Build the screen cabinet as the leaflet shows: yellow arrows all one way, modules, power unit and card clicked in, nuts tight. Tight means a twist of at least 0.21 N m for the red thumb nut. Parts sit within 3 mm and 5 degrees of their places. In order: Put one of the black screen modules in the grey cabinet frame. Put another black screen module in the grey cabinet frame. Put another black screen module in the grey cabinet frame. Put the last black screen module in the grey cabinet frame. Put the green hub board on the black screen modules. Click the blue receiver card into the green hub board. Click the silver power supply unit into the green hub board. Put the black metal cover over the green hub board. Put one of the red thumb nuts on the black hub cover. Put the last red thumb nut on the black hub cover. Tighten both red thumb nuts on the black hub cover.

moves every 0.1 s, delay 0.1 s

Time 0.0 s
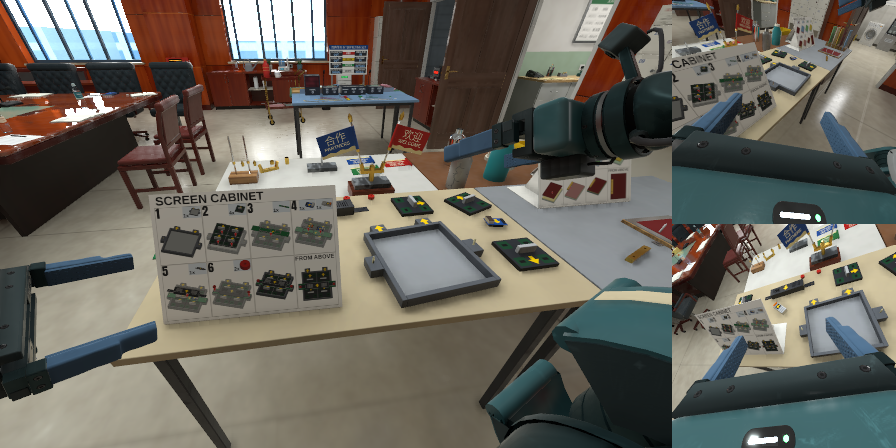C534 R550534343461552576592521533110e624539260 L444556302572527564565508424110e403603223 E471535

hold
R500497500 L500497500
R500491500e500491500 L500491500e500491500
R500483500e500482500 L500483500e500482500
R500476500e500477501 L500476500e499477501
R500474500e500478503 L500474500e498476503
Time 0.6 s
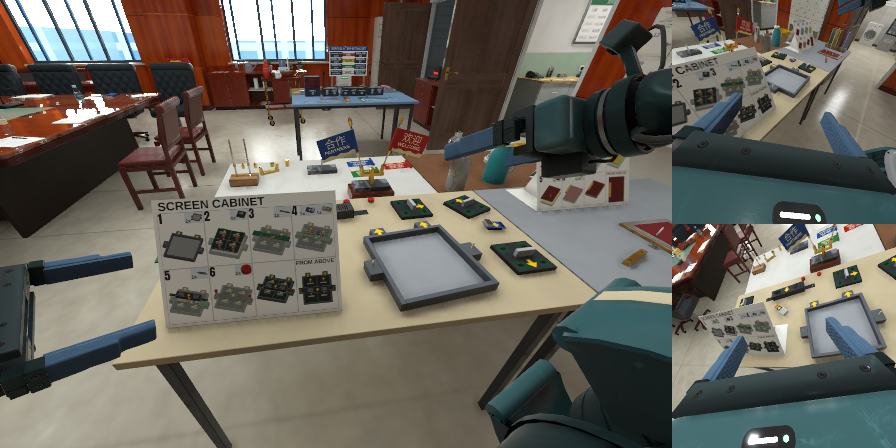C534 R550533343461552576592521533110e624541261 L444555302572527564565508424110e403604223 E471535

R500476500e500478502 L500476500e499477502
R500479500e500479500 L500479500e500479500
R500482500e500480498 L500482500e501481498
R500489500e500483495 L500489500e503485495
R500496500 L500496500
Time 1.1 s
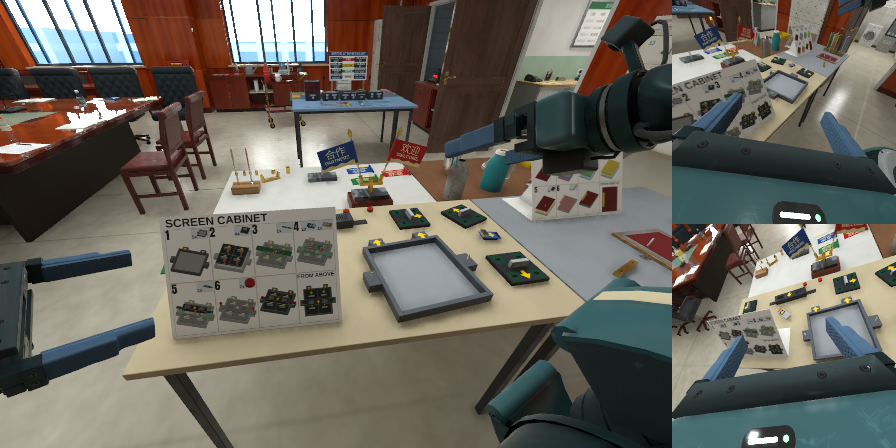C534 R550533343461552576592521533110e624540261 L444555302572527564565508424110e402603224 E471535

hold
hold
hold
hold
L485503500498499504500
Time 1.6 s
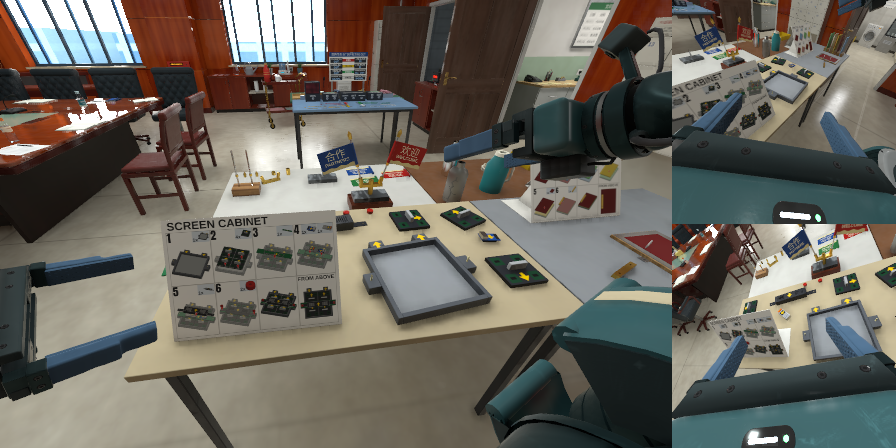C534 R550534343461552576592521533110e624539260 L444556302572527564565508424110e403603223 E471535

L469506501496498508500
L455509502493497513500
L446511502491497517500
L440512502490496521500e470469498
L438512501489495523500e472467499
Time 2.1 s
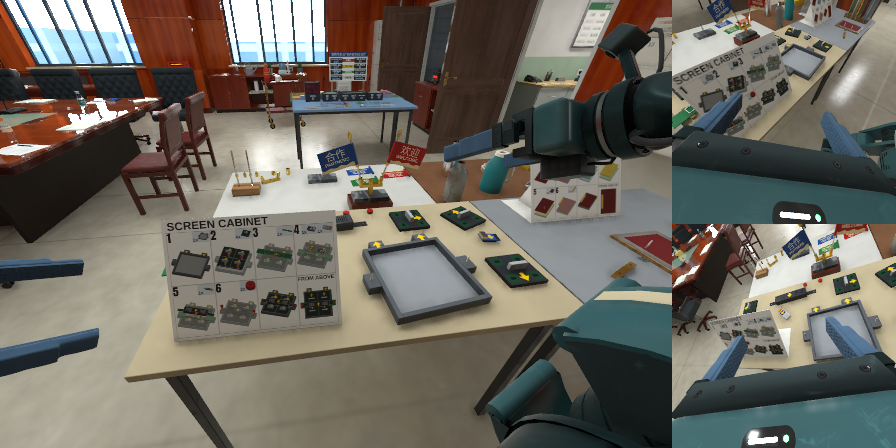C534 R550534343461552576592521533110e624539260 L423560302561549563566514426110e392594221 E471535

L437512501488494525500e471462496
L436512500487494526500e470456491
L436511497487494527500e473455486
L436511493488493527500e480461486
L438512484488493527500e484467480
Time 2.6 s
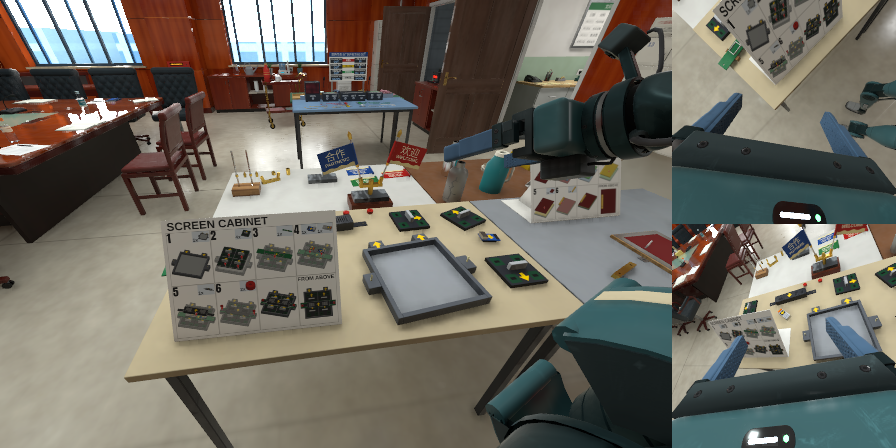C534 R550534343461552576592521533110e624540260 L389567302523582552564528428110e377573217 E471535

L443513474488494526500e487471473
L450513463489495525500e492480465
L458512456491495523500
L467511456492496520500
L473509460493496516500
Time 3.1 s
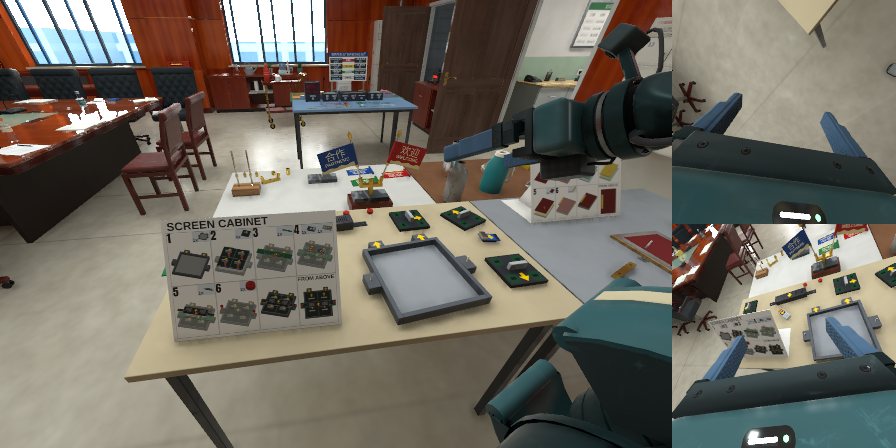C534 R550534343461552576592521533110e624539260 L361573284477591535556541428110e371560201 E471535

L480508468495497511500
L485506476497498508500
L492503487498499504500
L497501496499500501500
L500500500
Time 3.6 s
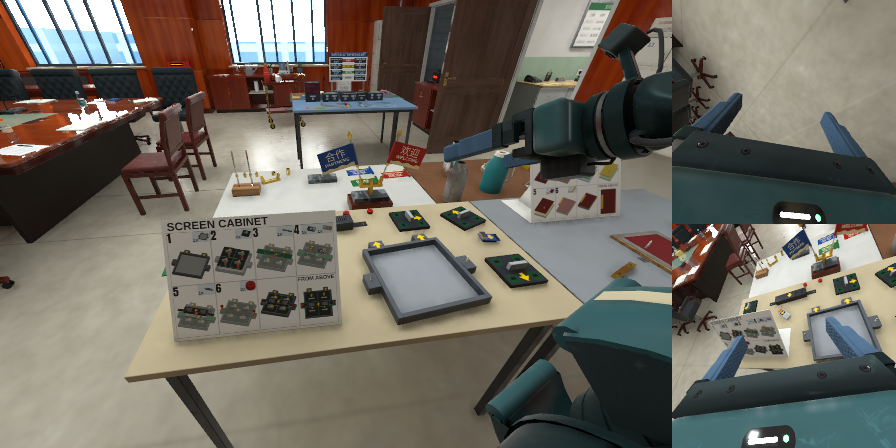C534 R550534343461552576592521533110e624539260 L353577271461588527551545427110e373553185 E471535

hold
hold
B502502494
B505507483
B509512471
B513516460
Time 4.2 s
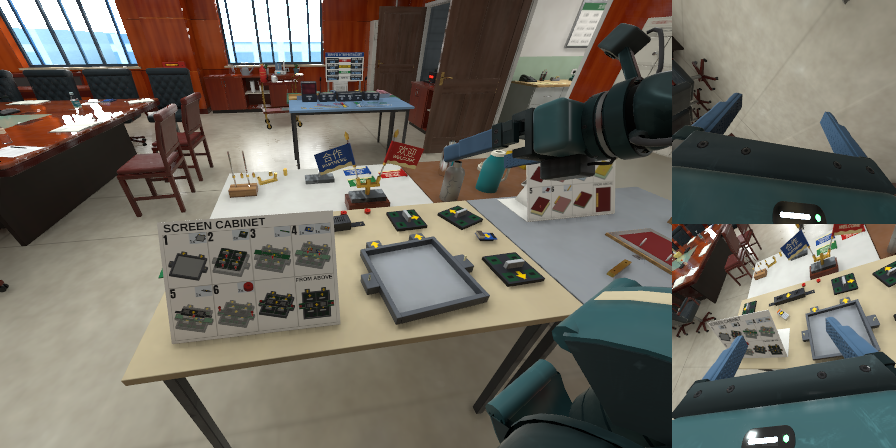C534 R550534343461552576592521533110e624539260 L353576271461588527551545427110e372553185 E471535

B517520450
B520524441
B522526433
B524528427
B526530424
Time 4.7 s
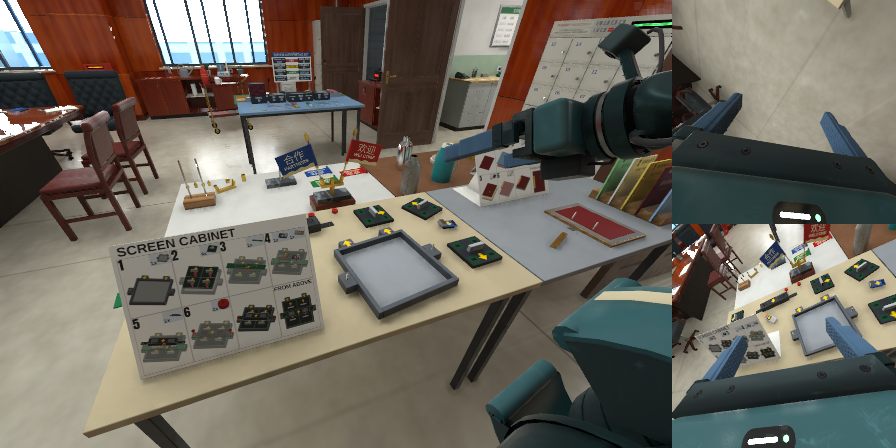C534 R550534343461552576592521533110e624539260 L353577271462588527551545427110e373553185 E471535

B527531422
B526530422
B525529424
B524528428
B523526433
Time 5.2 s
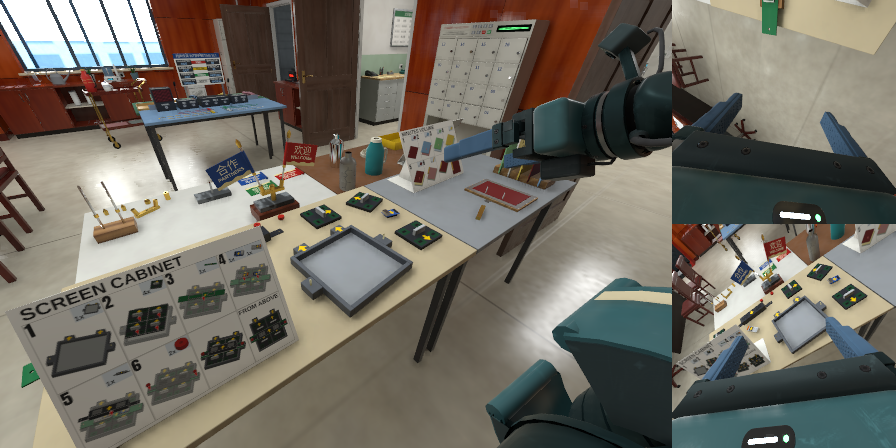C534 R550534343461552576592521533110e624539260 L353577271462588527551545427110e373553185 E471535

B520523441
B516519450
B513516460
B509512471
B505507482
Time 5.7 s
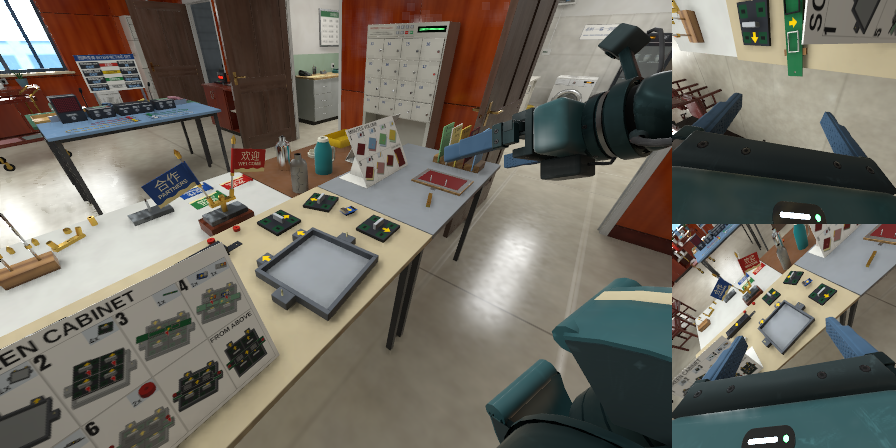C534 R550534343461552576592521533110e624539260 L353577271462588527551545427110e373553185 E471535

hold
B501500499
B501501499
B501502496
B502503494
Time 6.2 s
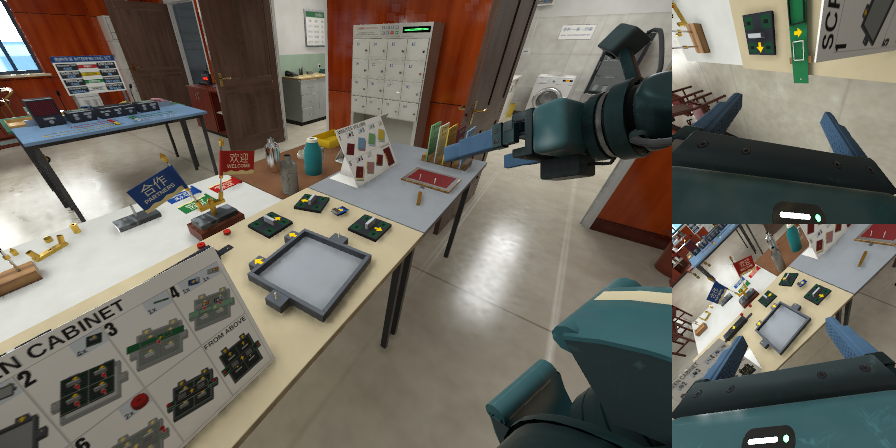C534 R550534343461552576592521533110e624539260 L353576271461588527551545427110e372553185 E471535

B502503493
B503504491
B503504490
B504504489
B504505488
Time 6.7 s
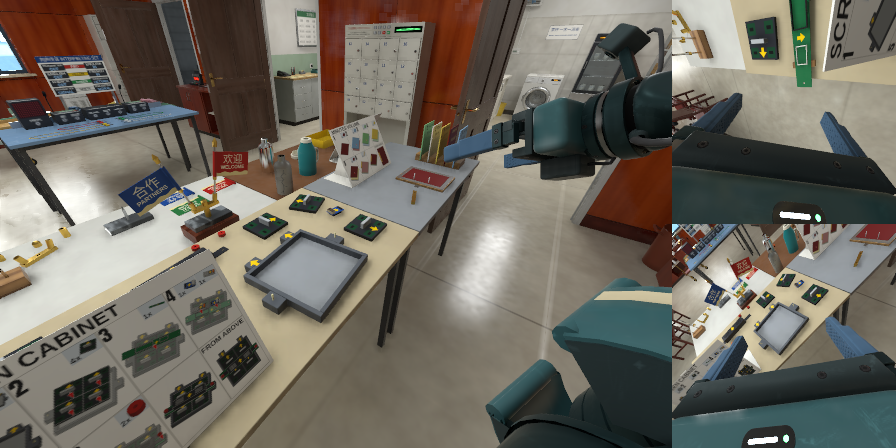C534 R550534343461552576592521533110e624539260 L353577271462588527551545427110e373553185 E471535

B504506486
B504506485
B505506485
B505506485
B505507484
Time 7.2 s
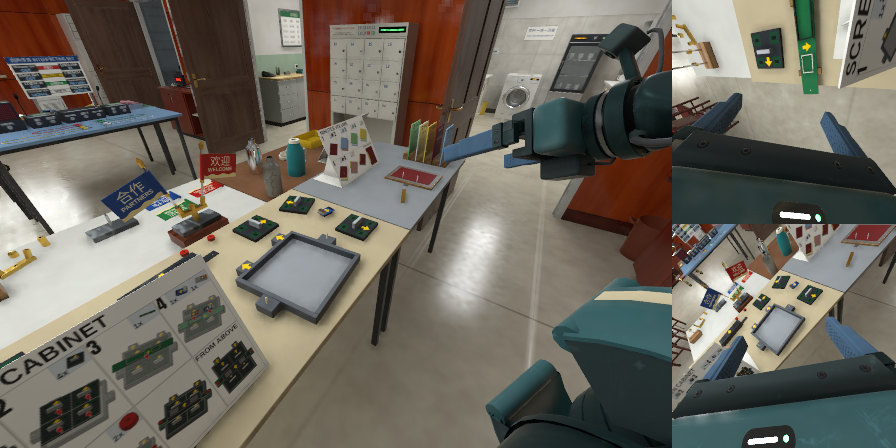C534 R550534343461552576592521533110e624539260 L353577271462588527551545427110e373553185 E471535

B505507483
B506507482
B506507482
B506507482
B505507482
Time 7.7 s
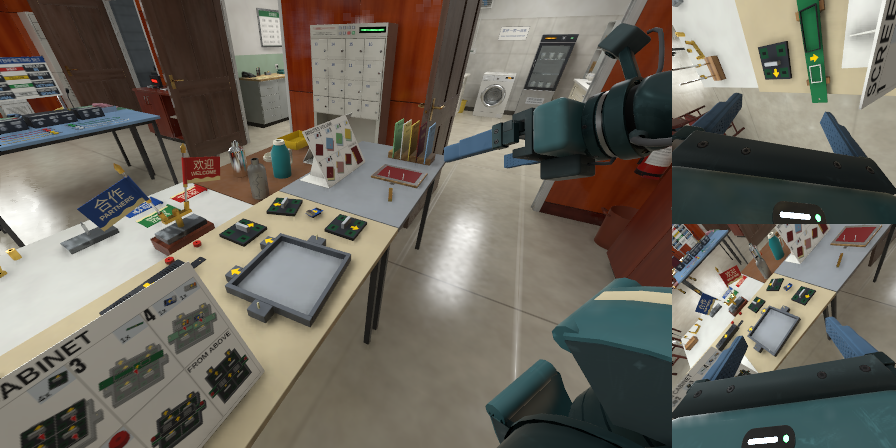C534 R550534343461552576592521533110e624539260 L353577271462588527551545427110e373553185 E471535

B505507482
B506507483
B506507484
B505507484
B504506484
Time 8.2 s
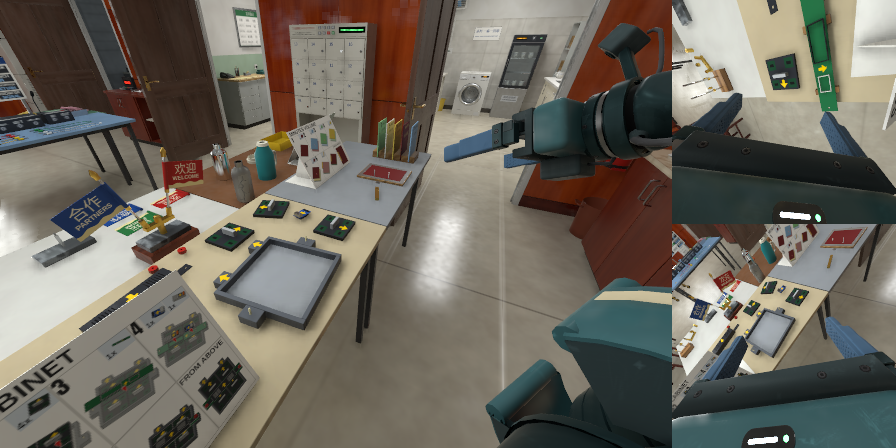C534 R550534343461552576592521533110e624539260 L353577271462588527551545427110e373553185 E471535

B504506485
B505506486
B505505487
B504505489
B503504490
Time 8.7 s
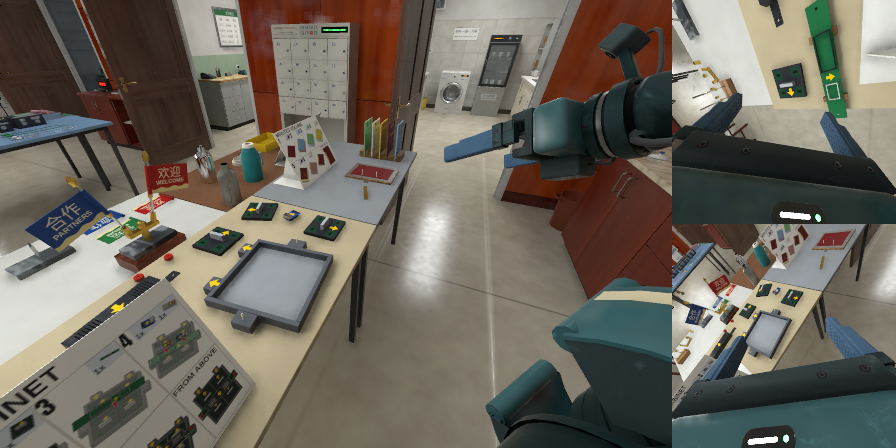C534 R550534343461552576592521533110e624539260 L353577271462588527551545427110e373553185 E471535

B502504491
B502503492
B502502494
B502502495
hold
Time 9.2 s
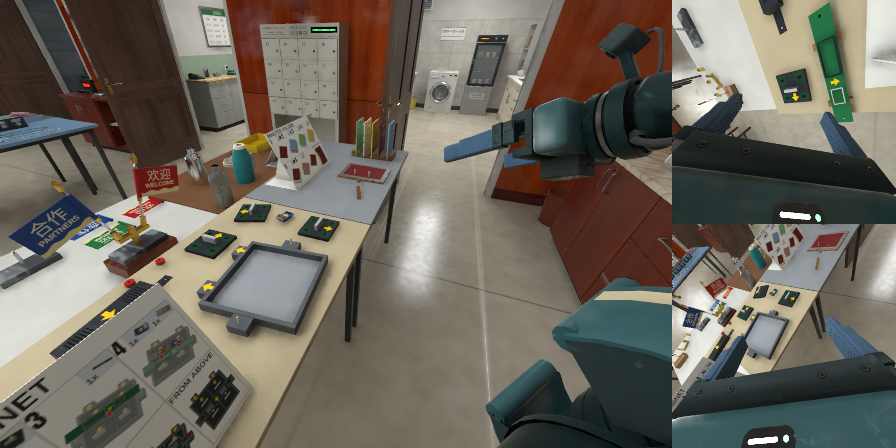C534 R550534343461552576592521533110e624539260 L353577271462588527551545427110e373553185 E471535

B500501499
hold
hold
hold
hold
hold
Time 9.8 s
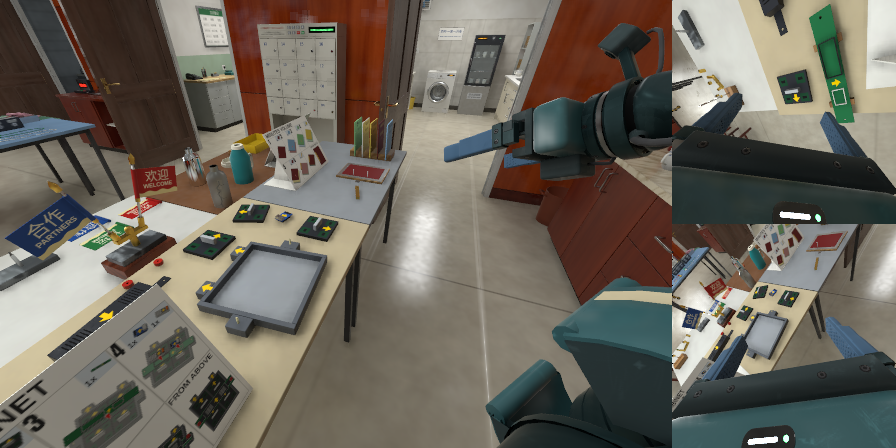C534 R550534343461552576592521533110e624539260 L353577271462588527551545427110e373553185 E471535

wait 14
E510505
E535517
E567533
E591544
E597547
E581539
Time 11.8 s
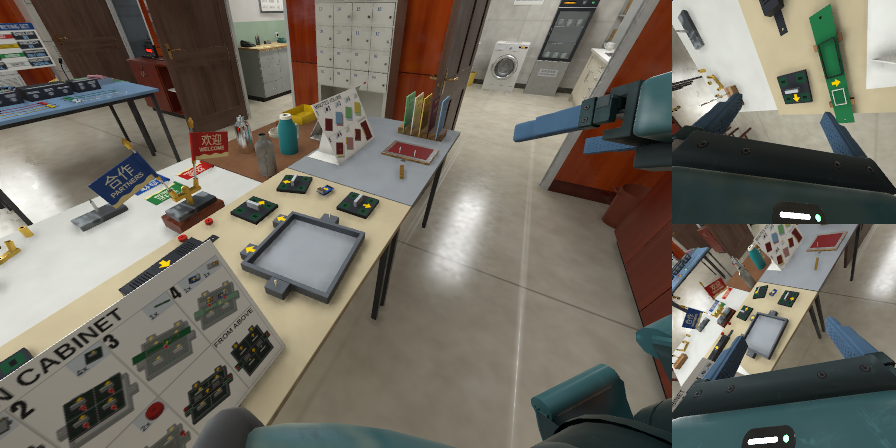C541 R574532331478552582597521512110e628537233 L366574303469588535534545417110e366551215 E484541

hold
hold
hold
hold
hold
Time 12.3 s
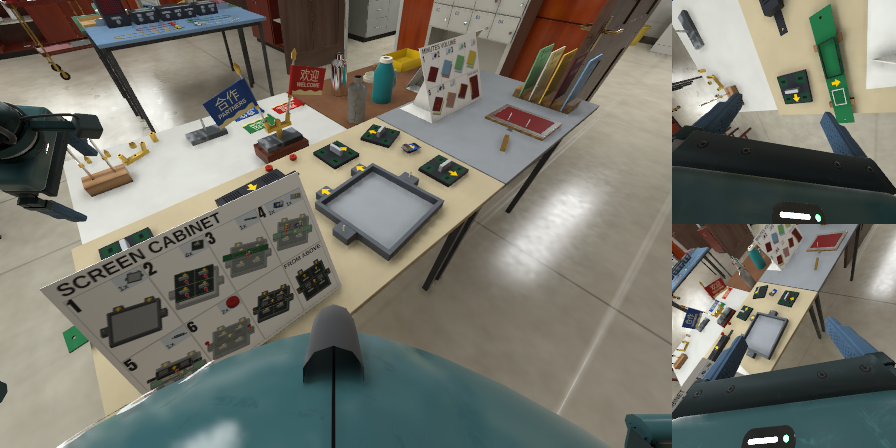C548 R599529308502552585597521485110e624535199 L392572339479588542510545411110e367548254 E500549

hold
hold
L488500491501496498500
L475500480502491496500
L465500471503485493500
L460499467504481491460
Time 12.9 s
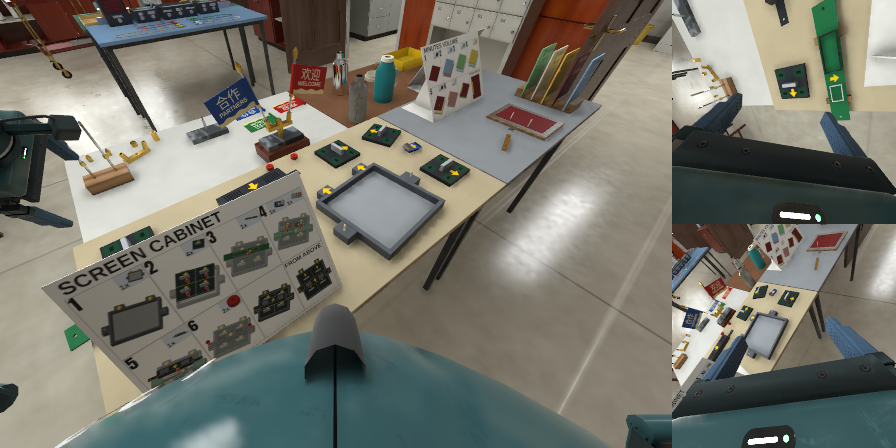C548 R599529307502552585597521485110e624535199 L385572334479588542519546413110e365542247 E500549

L456499465505478489460e510432444
L453499463506475488460e516448449
L452499462507473487460e517466455
L453501463507471486460
L455510470507470486460
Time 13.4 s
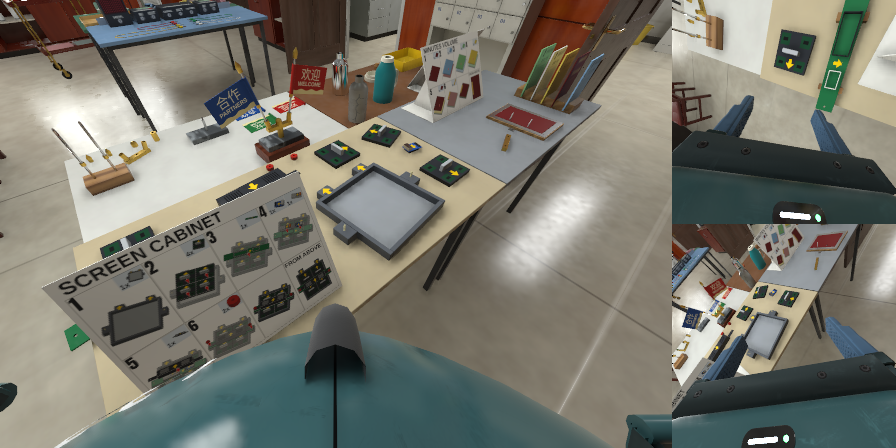C548 R599529307502552585597521485110e624535199 L361572314480588543564545438076e370513219 E500549

L461521481507469486500
L481533504507469486500
L503541525507469486500
L516544537506469487500
L520542540507469488500
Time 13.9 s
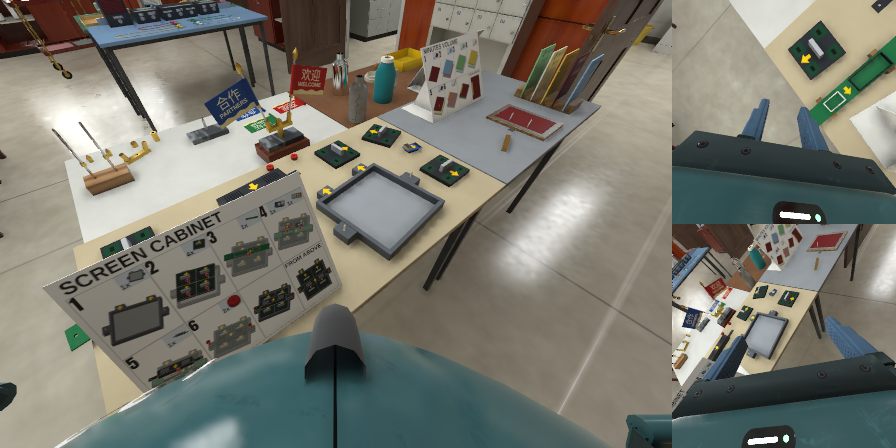C548 R599529307502552585597521485110e624535199 L350587315479588542596527491041e370514218 E500549

L520541539507469489500
L520541539507470490500
L520541540507472493500
L519540539507473495500
L517537536506477497500
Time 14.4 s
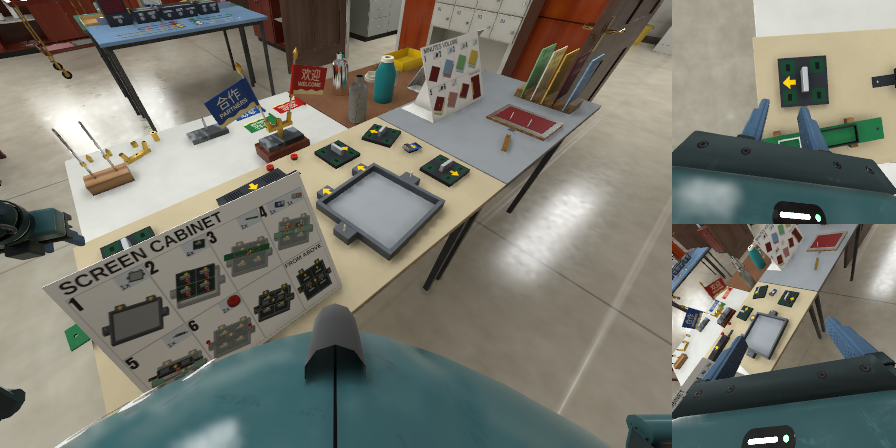C548 R599529307502552585597521485110e624535199 L360610336473588540589506546041e364537240 E500549

L514533532505481498500
L509528526504485500500
L504523519503490501500
L500517512502495501500
L497512507
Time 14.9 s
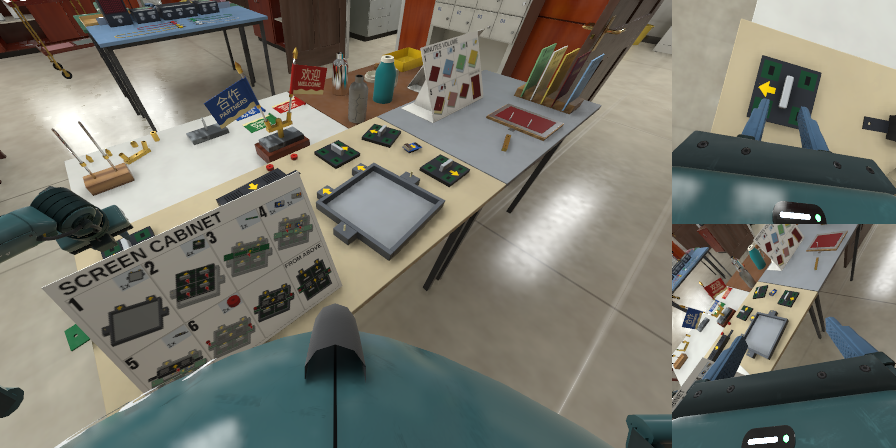C548 R599529307502552585597521485110e624535199 L365626350464586537572500569041e370558257 E500549

L496509504
L497506503500500500500
L498504502
hold
L500501500
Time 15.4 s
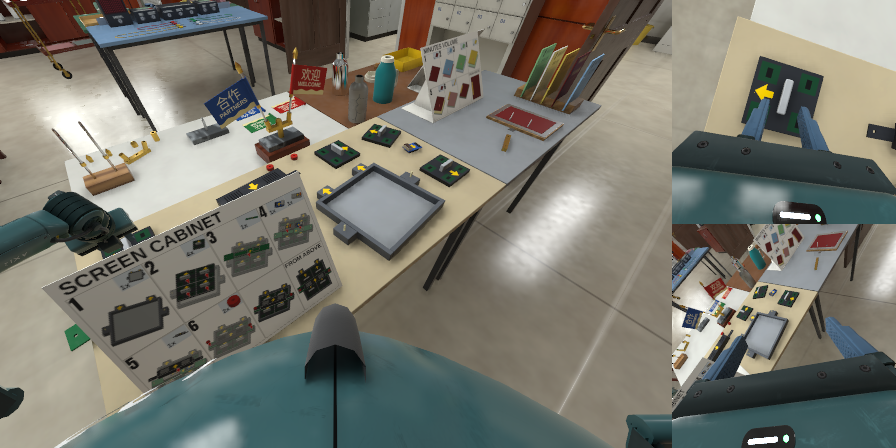C548 R599529307502552585597521485110e624535199 L363630352464586537571500570041e372562260 E500549

hold
hold
L497509504500502500489
L494518507500504500500
L492523509500505499500
L491523510501504499500e507509510
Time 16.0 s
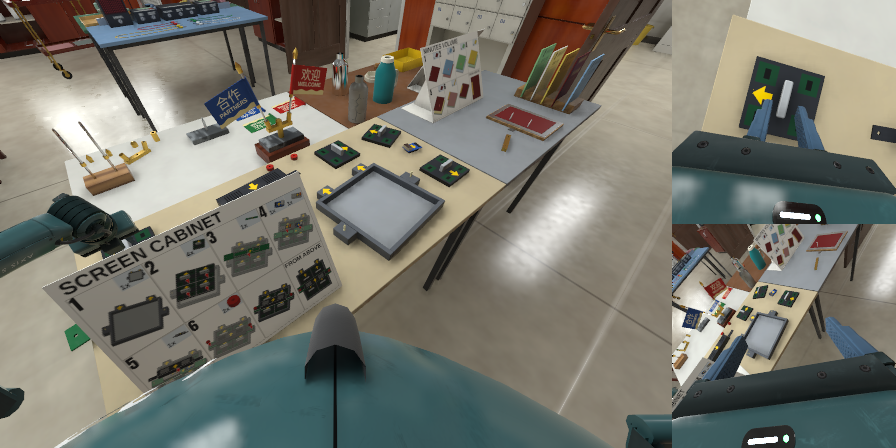C548 R599529307502552585597521485110e624535199 L362633353465586538573500568030e373564261 E500549

L493518508501502500500e506507510
L496512506
L497506503
L499502501
hold
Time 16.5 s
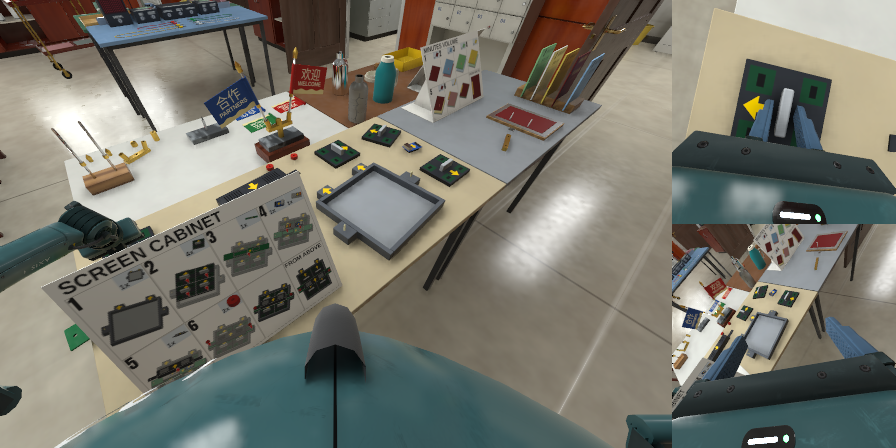C548 R599529307502552585597521485110e624535199 L359642357467586540576499565030e376567265 E500549

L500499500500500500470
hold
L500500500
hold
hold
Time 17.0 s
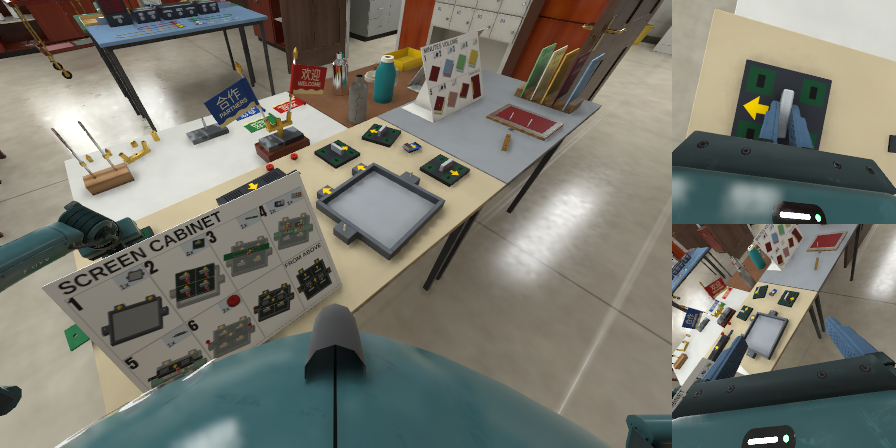C548 R599529307502552585597521485110e624535199 L359642357467586540576499565014e376567265 E500549

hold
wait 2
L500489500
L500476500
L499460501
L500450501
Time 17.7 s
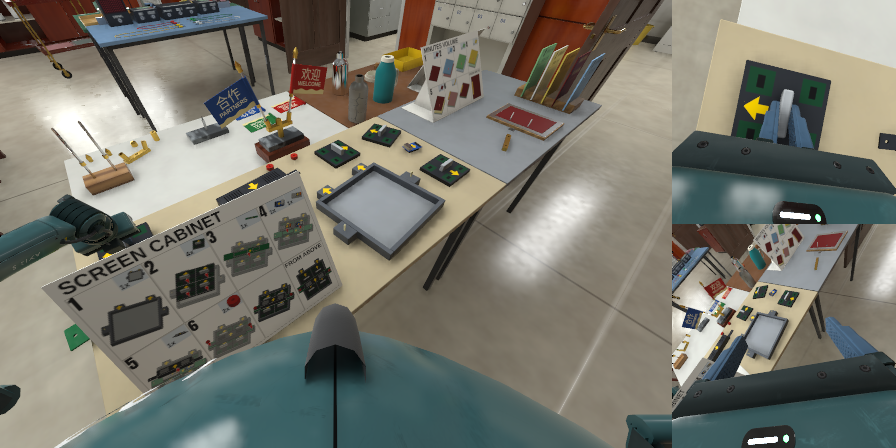C548 R599529307502552585597521485110e624535199 L359635357467586540576499565015e375565264 E500549

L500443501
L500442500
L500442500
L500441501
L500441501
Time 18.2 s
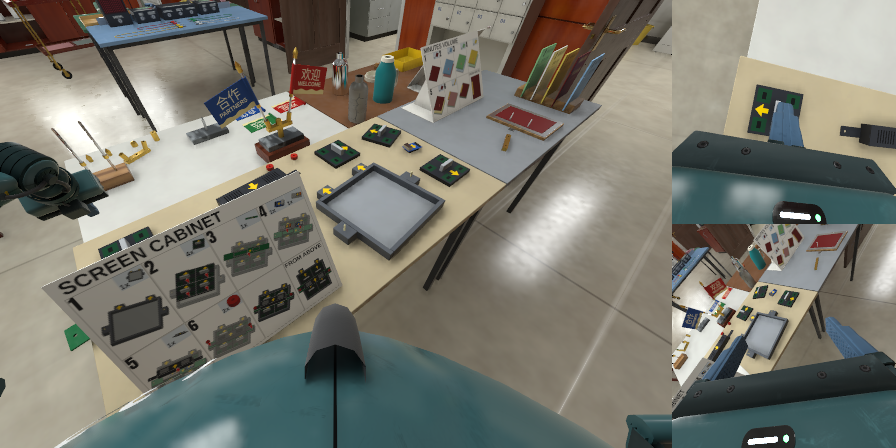C548 R599529307502552585597521485110e624535199 L359604357467585540576499565000e370554260 E500549

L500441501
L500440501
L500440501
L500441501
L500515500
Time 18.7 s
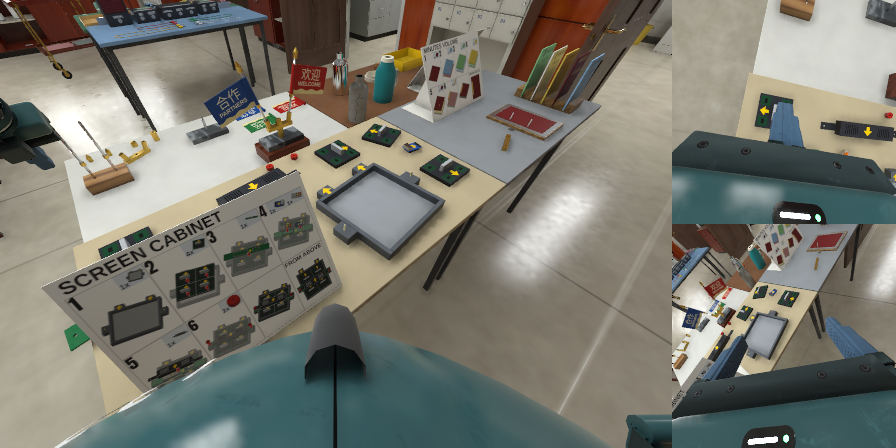C548 R599529307502552585597521485110e624535199 L359571357467586540576499564000e369547262 E500549

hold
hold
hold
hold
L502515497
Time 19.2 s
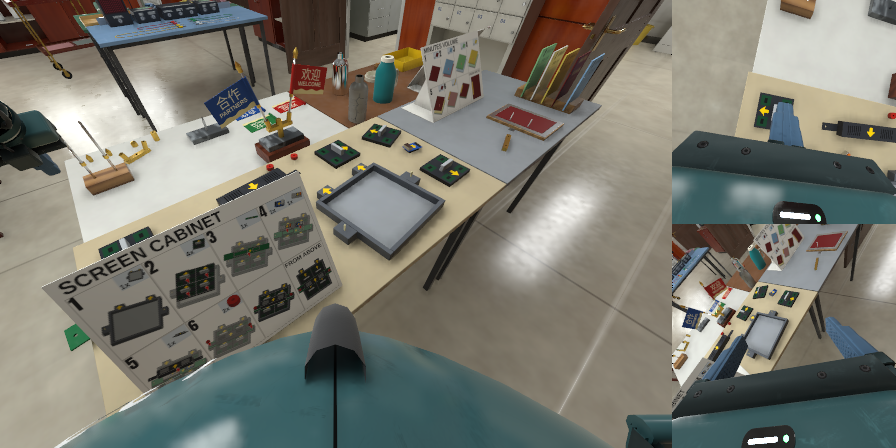C548 R599529307502552585597521485110e624535199 L359578357467586540576499565000e369548262 E500549

L504531494
L508543492
L510549490500500500540
L510554489
L509554489
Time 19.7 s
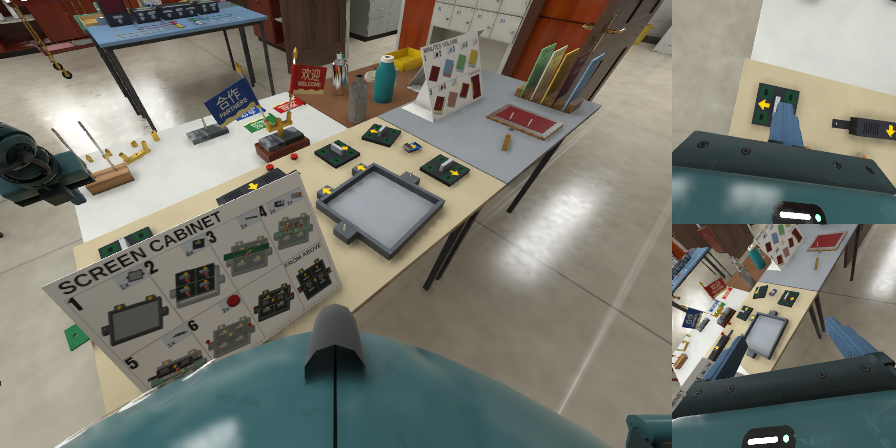C548 R599529307502552585597521485110e624535199 L363598353467586540576499565002e368550258 E500549

L508551491
L507545493500500500500
L504536496
L501527499
L498519502
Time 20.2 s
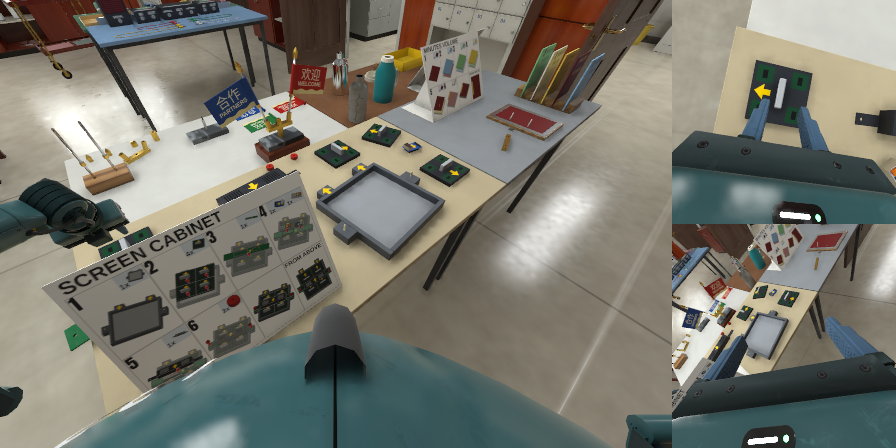C548 R599529307502552585597521485110e624535199 L366622350467586539576500565040e369556256 E500549

L496513504
L497509504
L498506503
L499503502
L499501501
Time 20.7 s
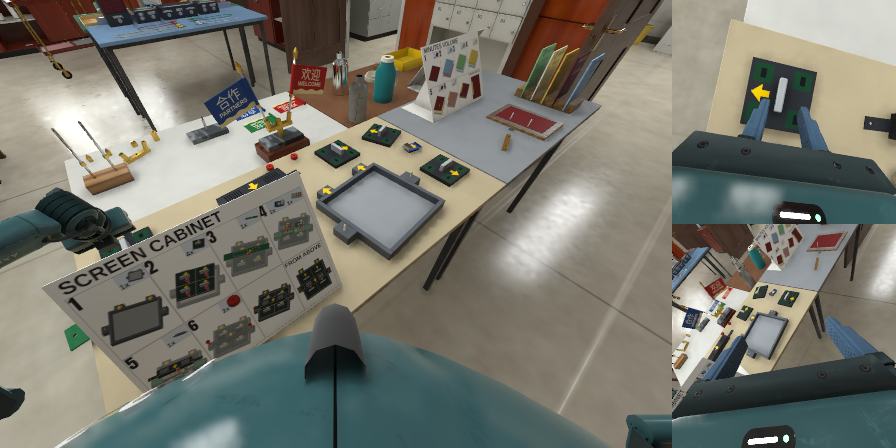C548 R599529307502552585597521485110e624535199 L365628352467586539576499565040e371560258 E500549

hold
L500500500
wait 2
L496510502500500500490
L491521504
L489527507
L490525509e509511512
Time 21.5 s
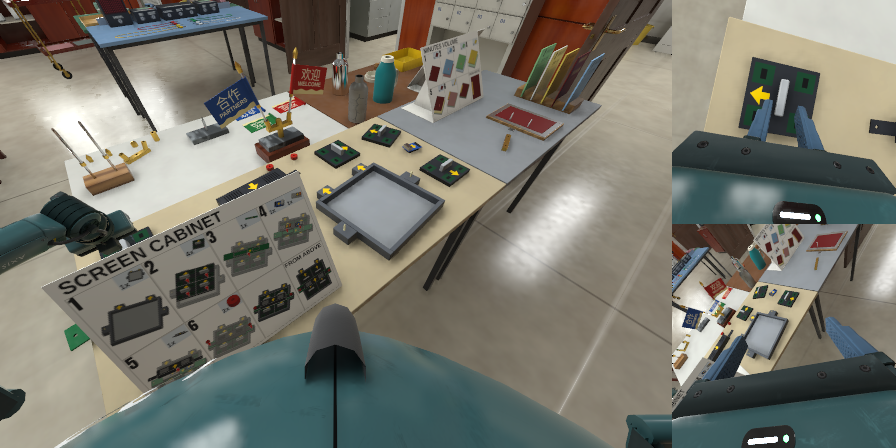C548 R599529307502552585597521485110e624535199 L362632353467586539576500565030e372562259 E500549

L493520508
L495513506
L497507503
hold
hold
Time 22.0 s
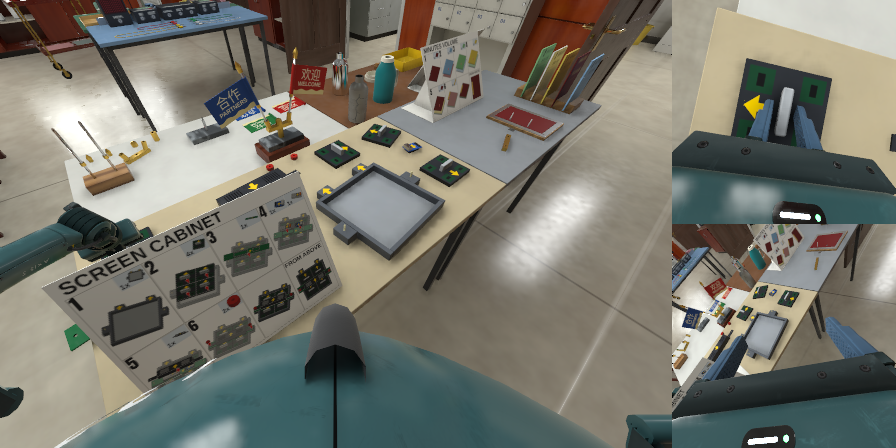C548 R599529307502552585597521485110e624535199 L359642356467586539576499565030e376567264 E500549

L500500500500499500470
hold
L500500500500500500500
hold
hold
hold
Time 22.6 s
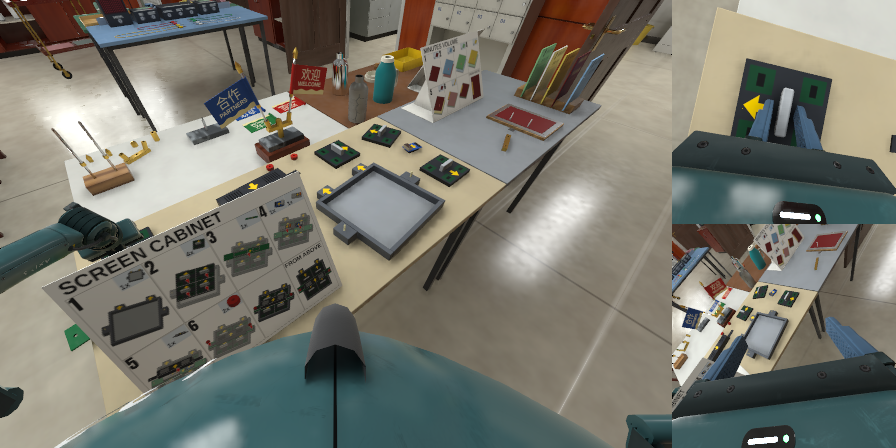C548 R599529307502552585597521485110e624535199 L359642356467586539575499566030e376567264 E500549

hold
hold
hold
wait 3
L500489500
L500476500
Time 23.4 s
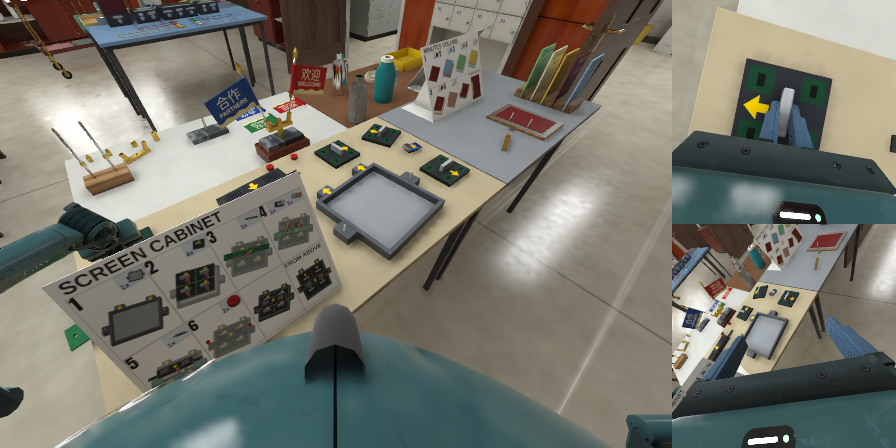C548 R599529307502552585597521485110e624535199 L359642356467586539576499566014e376567264 E500549

L500460501
L500450501
L500443501
L500441501
L500440501
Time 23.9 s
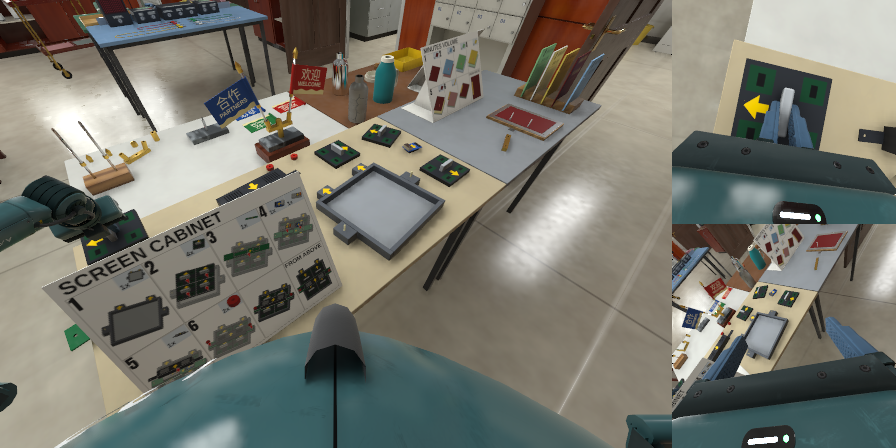C548 R599529307502552585597521485110e624535199 L359621356467586539576500565014e371559261 E500549

L500439501
L500439501
L500440501
L500440501500499500500
L500440501
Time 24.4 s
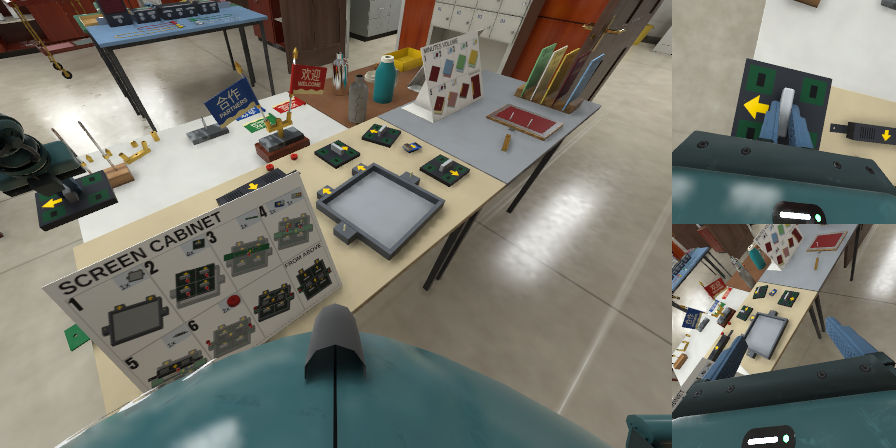C548 R599529307502552585597521485110e624535199 L359588356467586539576499565014e369550260 E500549

L501440501
L500441501
L500446501
L500452500
L500461500
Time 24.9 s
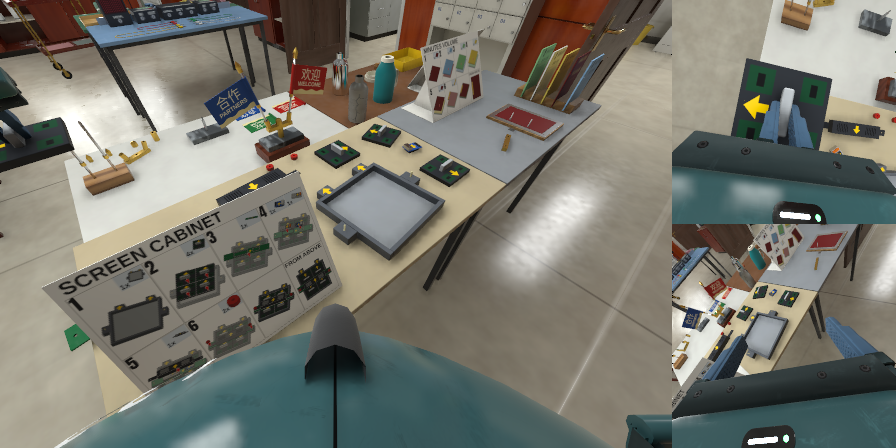C548 R599529307502552585597521485110e624535199 L359557356467586539576499566014e371544268 E500549

L500471500
L500484500
hold
hold
hold
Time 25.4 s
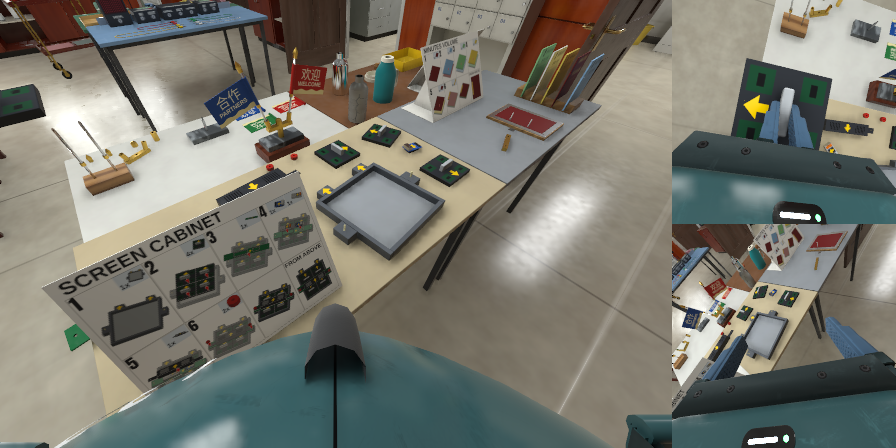C548 R599529307502552585597521485110e624535199 L359544356467586539576499565014e373540273 E500549

B501499501
B502497503
B504493505
B507489508
B509485512
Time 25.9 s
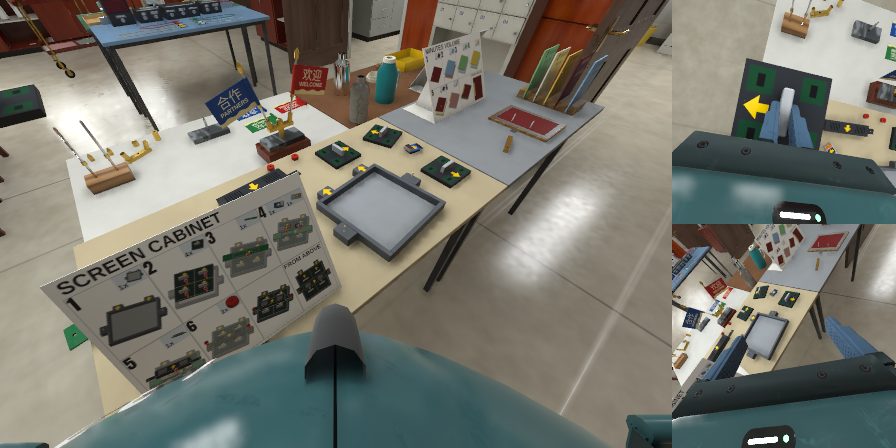C548 R599529307502552585597521485110e623535198 L359544356467586539576499565014e373540273 E500549

L501499501 B511481515
B514478517
B516475519
B517473521
B519470523
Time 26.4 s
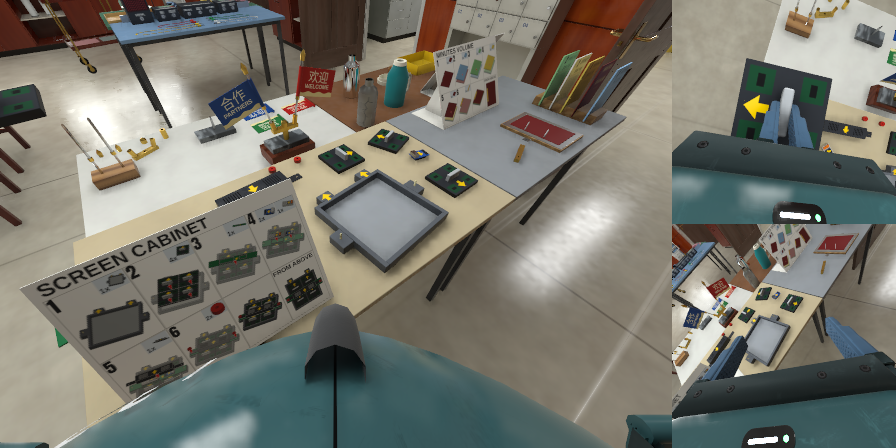C548 R599529307502552585597521485110e622535197 L359544356467586539576499565014e372540273 E500549

B521468526
B522466527
B523465528
B523463529
B524462530
